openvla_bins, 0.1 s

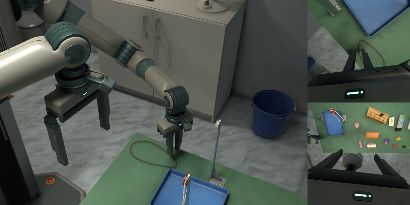R -161 90 839, 0 77 64, -59 52 -62, 128. L 77 182 1382, 0 77 64, -83 36 -43, 24. Camera 1083, 0 -77 -64

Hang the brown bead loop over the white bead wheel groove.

128 128 128 128 128 128 255 127 133 132 128 128 128 48
